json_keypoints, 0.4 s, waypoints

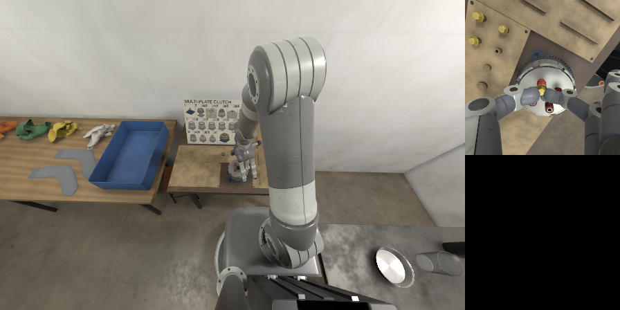R 455 117 113, 0 0 -100, -92 -40 0, 4, tips 0 -16 159, 30 106 171, 0 12 160, -30 100 174. Camera 10 159 875, 55 1 -84, 3 -100 0
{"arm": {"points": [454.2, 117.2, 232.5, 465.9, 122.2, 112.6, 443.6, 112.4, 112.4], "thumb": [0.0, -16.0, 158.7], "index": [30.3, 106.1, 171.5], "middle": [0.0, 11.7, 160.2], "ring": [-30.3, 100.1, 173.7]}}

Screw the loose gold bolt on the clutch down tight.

{"arm": {"points": [454.5, 116.1, 235.6, 466.4, 127.5, 115.6, 443.8, 105.0, 115.5], "thumb": [0.0, -20.0, 158.7], "index": [30.3, 105.6, 172.8], "middle": [0.0, 16.1, 160.3], "ring": [-30.3, 102.0, 172.7]}}
